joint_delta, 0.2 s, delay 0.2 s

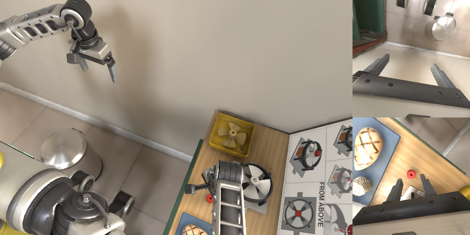R joints 44 110 -59 120 -84 72 -124, 270 -465 51, 0 0 -100, 68 73 0, 46. L joints 100 14 -74 83 -82 110 -108, 439 24 226, 0 0 -100, 0 100 0, 110. Torso joints 234. Base. Camera 73 -409 749, 50 20 -84, 41 -91 2

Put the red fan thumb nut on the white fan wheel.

R494495489499490484503500 B500500500
